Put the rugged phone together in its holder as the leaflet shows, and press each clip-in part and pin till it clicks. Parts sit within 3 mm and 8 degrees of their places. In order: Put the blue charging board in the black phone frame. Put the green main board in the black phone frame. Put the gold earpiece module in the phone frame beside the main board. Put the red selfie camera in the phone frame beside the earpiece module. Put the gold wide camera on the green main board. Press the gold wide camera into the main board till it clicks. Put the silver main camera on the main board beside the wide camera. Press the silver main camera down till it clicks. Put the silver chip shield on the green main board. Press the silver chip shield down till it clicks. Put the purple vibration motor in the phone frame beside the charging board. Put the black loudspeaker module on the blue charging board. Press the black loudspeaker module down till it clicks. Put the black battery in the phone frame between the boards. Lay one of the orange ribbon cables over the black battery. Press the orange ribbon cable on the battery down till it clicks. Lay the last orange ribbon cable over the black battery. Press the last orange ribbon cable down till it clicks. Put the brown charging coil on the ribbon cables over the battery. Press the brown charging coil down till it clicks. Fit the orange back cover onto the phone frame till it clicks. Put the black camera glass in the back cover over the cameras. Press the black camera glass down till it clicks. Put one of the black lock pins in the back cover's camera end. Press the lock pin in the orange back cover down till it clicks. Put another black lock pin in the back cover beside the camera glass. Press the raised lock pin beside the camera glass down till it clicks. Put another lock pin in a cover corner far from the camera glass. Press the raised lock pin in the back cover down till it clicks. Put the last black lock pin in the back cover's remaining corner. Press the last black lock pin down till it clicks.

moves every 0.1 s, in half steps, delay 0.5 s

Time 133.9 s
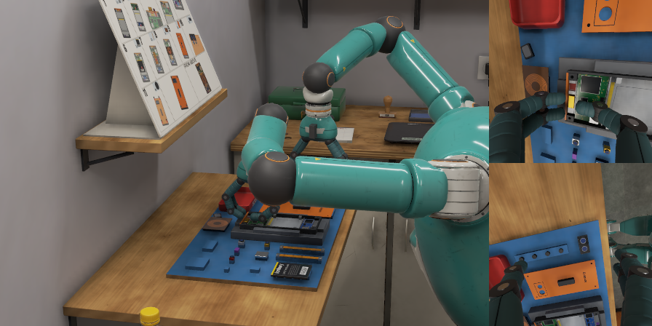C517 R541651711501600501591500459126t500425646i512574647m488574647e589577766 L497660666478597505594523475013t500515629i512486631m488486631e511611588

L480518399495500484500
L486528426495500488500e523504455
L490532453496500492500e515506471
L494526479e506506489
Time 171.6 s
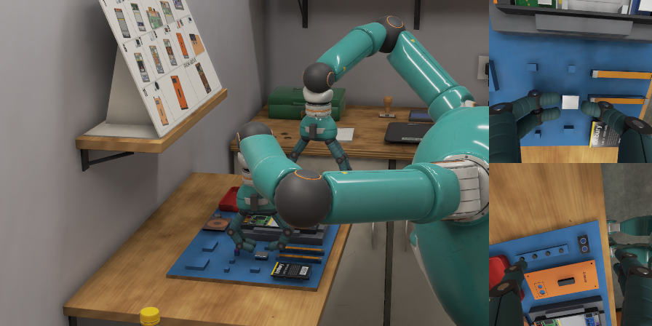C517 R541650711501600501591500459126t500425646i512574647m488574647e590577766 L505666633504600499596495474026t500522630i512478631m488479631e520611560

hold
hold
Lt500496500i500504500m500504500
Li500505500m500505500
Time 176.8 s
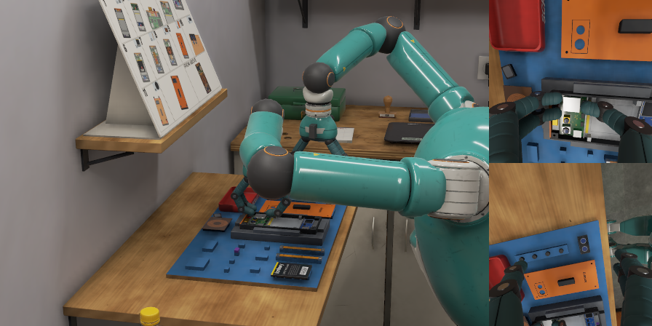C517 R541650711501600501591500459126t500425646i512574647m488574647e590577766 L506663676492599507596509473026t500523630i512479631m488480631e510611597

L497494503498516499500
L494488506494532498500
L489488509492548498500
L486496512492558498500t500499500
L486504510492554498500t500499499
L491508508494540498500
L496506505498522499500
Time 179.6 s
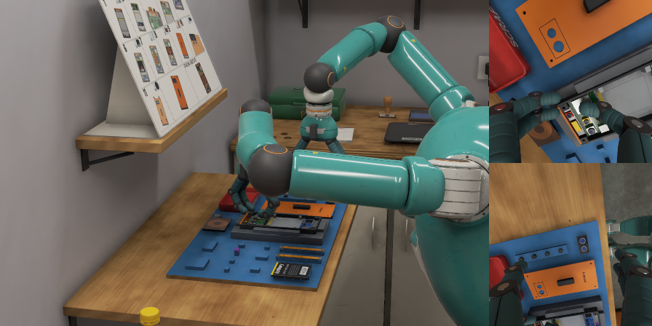C517 R541650711501600501591500459126t500425646i512574647m488574647e589577766 L503664678498600502570503429024t500520628i512479631m488479631e510612602

Lm500504498
L500528500t500510510
L497512501t500510510m500504498
L497494501499498502500t500504506i500505500m500502499
L497486495499484502500t500499500m500499500
L497482489502468501500t500495497i500505500m500498501
L496480480504450501500t500494497
L493486475503434499500t500497497i500502499m500502500
L494490473503424499500t500493495i500507496m500508497
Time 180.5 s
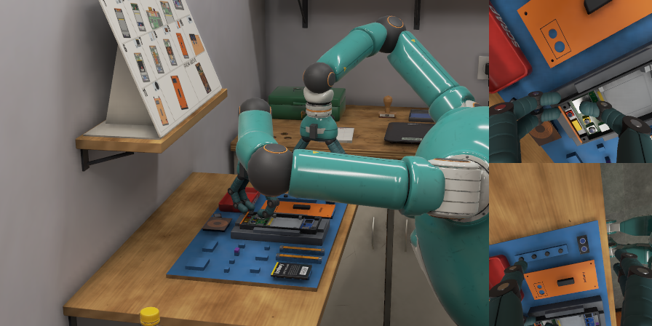C517 R541651711501600501591500459126t500425646i512574647m488574647e590577766 L502663678498600501570503429024t500521632i512479631m488481630e510611603

L493492470501418498500t500498500i500501500m500505500
L493492468501416496500t500501500i500501500m500501500
L493496468501416496500t500495498i500504499m500504499
L491498468503414499500t500501501i500498501m500501501e505486470
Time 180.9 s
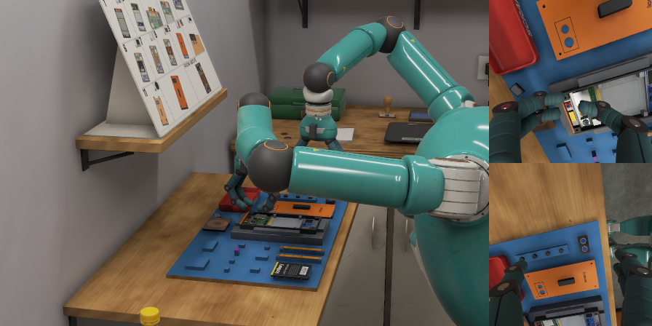C517 R541650711501600501591500459126t500425646i512574647m488574647e590577766 L502660675497600502587504451018t500517630i512485631m488480630e510609599

L493498468501416498500
L493496468501416498500
L493498468501416498500
L493500468501416498500
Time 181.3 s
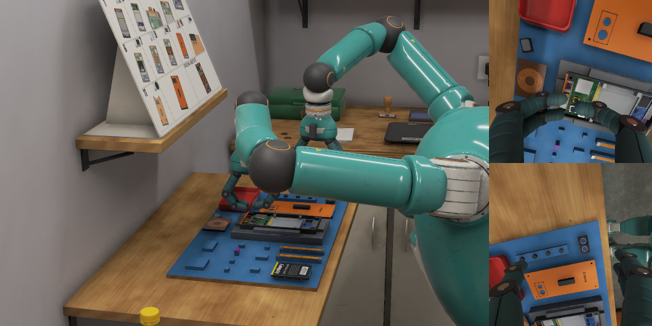C517 R541650711501600501591500459126t500425646i512574647m488574647e590577766 L500658669498600501599502510012t500515628i512487630m488484630e511608593

L493502468501414498500
L493502468501414498500
L493502468501416498500e509488471
L493502470501416498500
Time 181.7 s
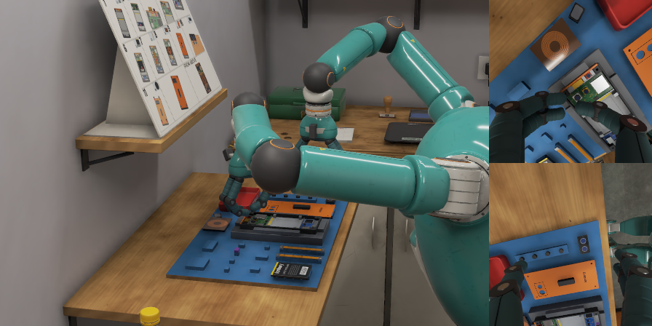C517 R541650711501600501591500459126t500425646i512574647m488574647e590577766 L498657661498600501568501573013t500515629i512486631m488486631e512605587

L493502470501416498500
L493504468501414498500
L491506468500414500500
L493508468500416500500
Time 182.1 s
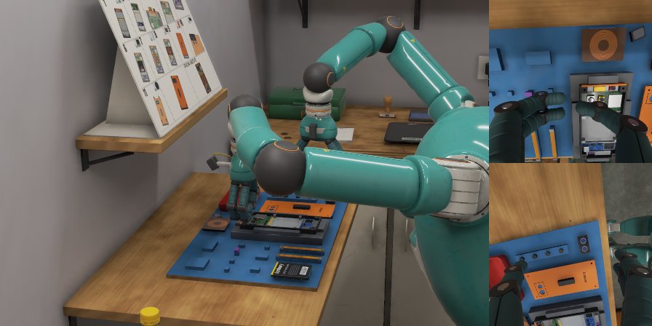C517 R541650711501600501591500459126t500425646i512574647m488574647e590577766 L497657655498600500519500598013t500516629i512486631m488486631e514604580

L493508468501416498500e511490478
L493510470501420498500
L493512475500428500500
L494518479500444500500
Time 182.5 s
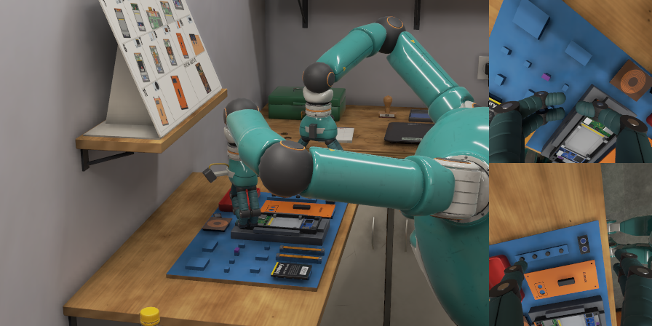C517 R541650711501600501591500459126t500425646i512574647m488574647e590577766 L495658647499600500450499587013t500516629i512486631m488486631e515603575

L496518486500460500500
L499518491500478500500
L499514497500492500500
L500510500
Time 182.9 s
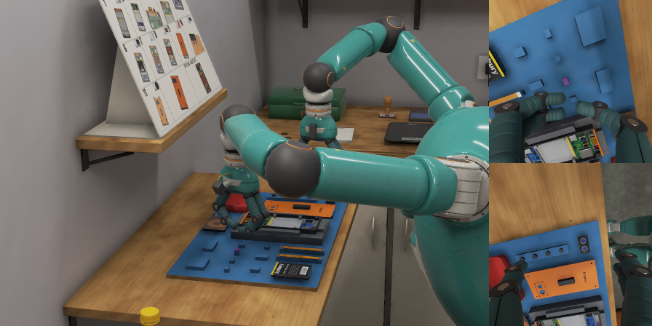C517 R541650711501600501591500459126t500425646i512574647m488574647e590577766 L494660641499600500410499544013t500516629i512486631m488486631e518602570

L500506500
L500504500
hold
hold
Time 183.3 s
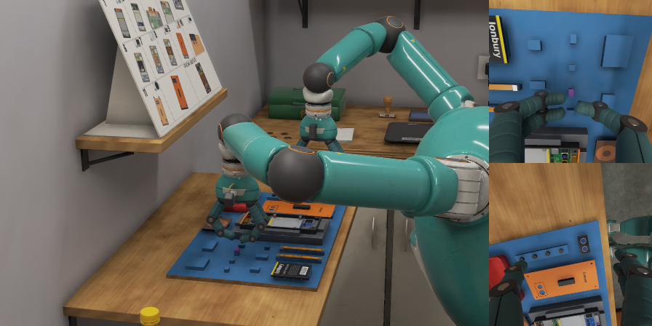C517 R541650711501600501591500459126t500425646i512574647m488574647e590577766 L493664639499600500403499526013t500516629i512486631m488486631e518603568

hold
hold
L500504500499502497500
L500508500
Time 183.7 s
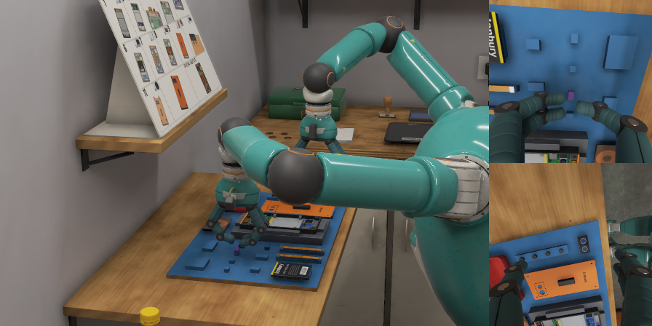C517 R541650711501600501591500459126t500425646i512574647m488574647e590577766 L493665639499600500403499526013t500516629i512486631m488486631e518603568

L500512500501502498500
L500512500
hold
L500504500
Lt500496500i500504500m500504500
Lt500495500i500505500m500505500
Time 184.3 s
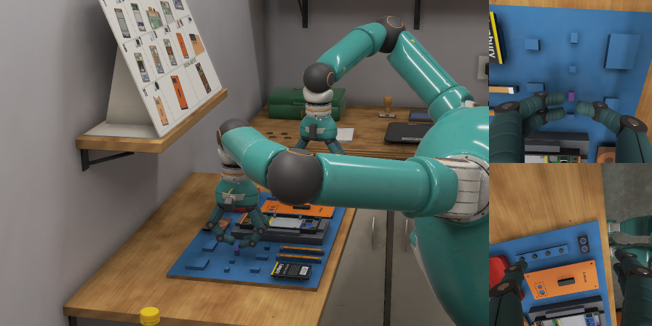C517 R541650711501600501591500459126t500425646i512574647m488574647e590577766 L493666639500600499404501527013t500516629i512486631m488486631e518604568

Lt500495500i500505500m500505500
Lt500496500i500505500m500505500
Lt500497500i500505500m500505500
Lt500501500i500501500m500503500
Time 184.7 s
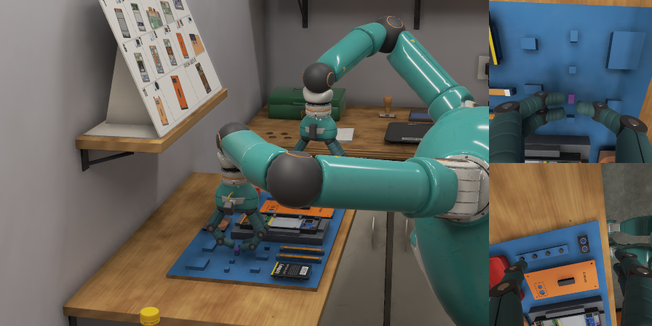C517 R541650711501600501591500459126t500425646i512574647m488574647e590577766 L493667639501600500404501527012t500515629i512486631m488486631e518605568

Lt500499498i500502498m500500499
Lt500497497i500503497m500501498
hold
Lt500496498i500504498m500502499
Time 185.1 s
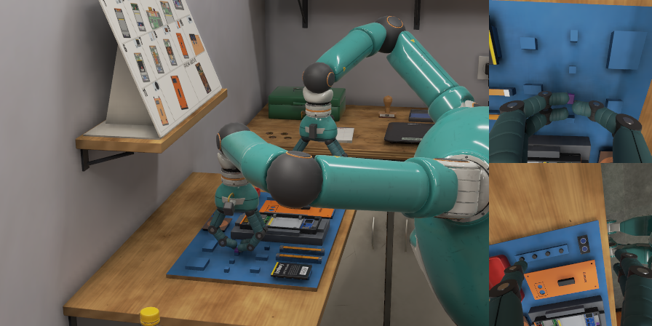C517 R541650711501600501591500459126t500425646i512574647m488574647e590577766 L493667639501600500404501527003t500511630i512490631m488492631e518605568

hold
Li500505498
hold
hold
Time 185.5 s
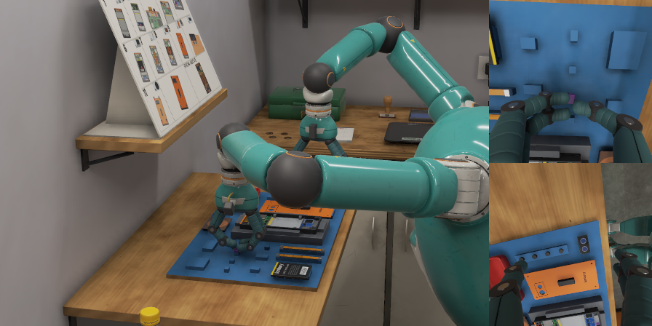C517 R541651711501600501591500459126t500425646i512574647m488574647e590577766 L493667639501600499404501527002t500511629i512491631m488494629e518605568

L500496500
L500490500
L509474505499498497500
L525460512497498495500
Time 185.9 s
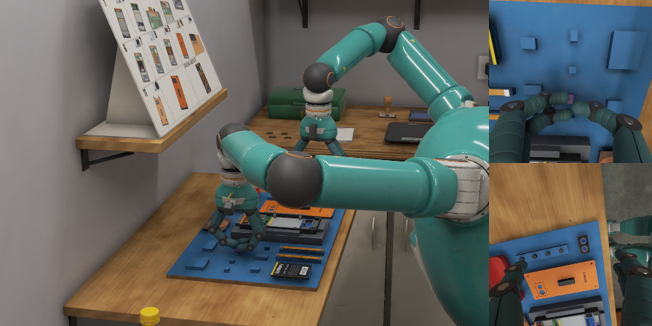C517 R541650711501600501591500459126t500425646i512574647m488574647e590577766 L493667639501600499404501527000t500510629i512490631m488495629e518605568

L554456528497496491500
L579462542496492486500
L598474554495490484500e489478547
L608486557493488481500e487482553
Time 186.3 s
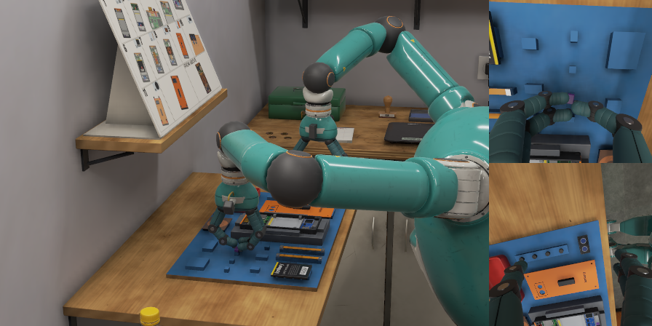C517 R541651711501600501591500459126t500425646i512574647m488574647e590577766 L494665639501600499404501527000t500510629i512490632m488495629e518604569

L606496555493488481500e486492556
L597506552495490484500e487498555
L575514541496494486500i500506496e489502547
L552518527497496491500
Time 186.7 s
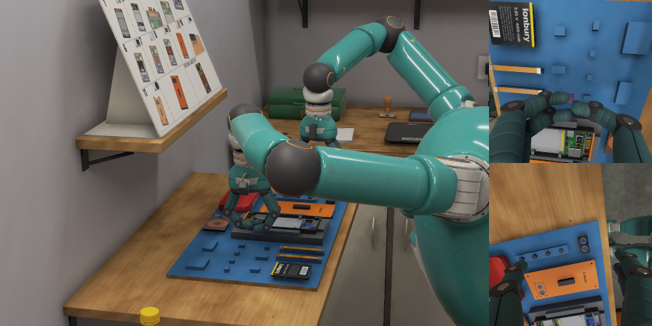C517 R541650711501600501591500459126t500425646i512574647m488574647e590577766 L507657646508600497403509522000t500510629i512490632m488495629e516599575

L527520513500496494500
L509516505
L500510500
L498506499
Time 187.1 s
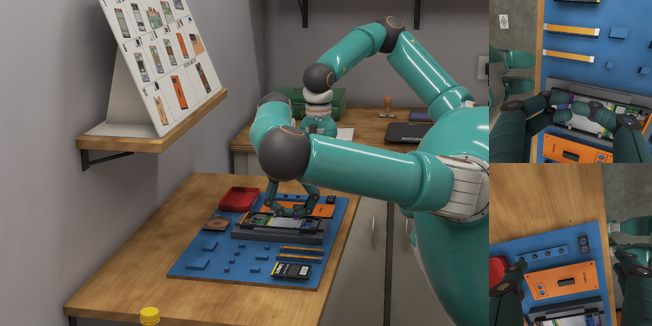C517 R541650711501600501591500459126t500425646i512574647m488574647e590577766 L530657658521597493403522513000t500510629i512490632m488495629e514598587

hold
hold
L500500500
hold
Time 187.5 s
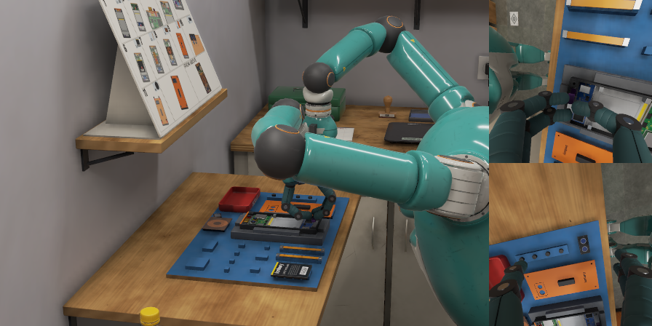C517 R541651711501600501591500459126t500425646i512574647m488574647e589577766 L534660660524597493404525512000t500510629i512490631m488495629e513600589

hold
L501506498
L501508498
L501508498499500502500
L501508498
hold
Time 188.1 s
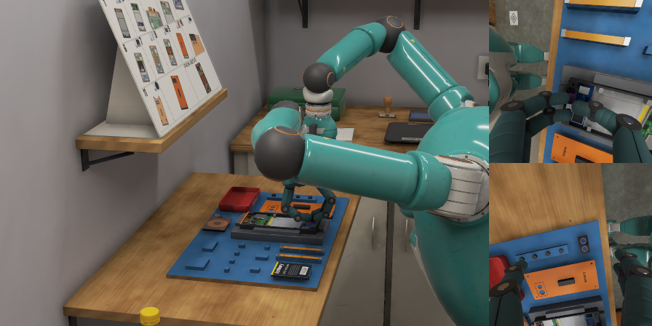C517 R541650711501600501591500459126t500425646i512574647m488574647e590577766 L534661660524597493404525512000t500510629i512490631m488495629e513600589

hold
hold
hold
hold
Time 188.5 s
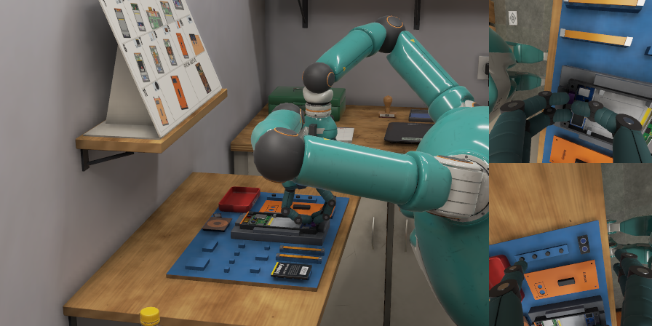C517 R541650711501600501591500459126t500425646i512574647m488574647e590577766 L534663659523597493404524512000t500510629i512490631m488495629e513601589

L502498501
hold
hold
L503502499
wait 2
L500500500
